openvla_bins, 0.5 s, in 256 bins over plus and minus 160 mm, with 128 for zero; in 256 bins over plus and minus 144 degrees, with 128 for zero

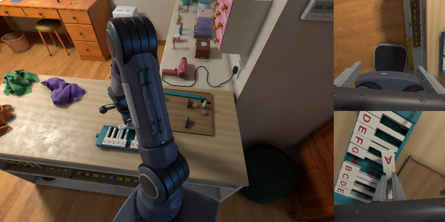R -185 61 812, -1 61 79, -41 -72 56, 9. L -390 197 304, 0 62 78, 37 -73 58, 110. Base. Head -68 52. Camera 1536, 0 -62 -79

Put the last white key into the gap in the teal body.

131 161 114 128 102 94 0 128 128 128 128 128 128 255 128 128 128 128 128
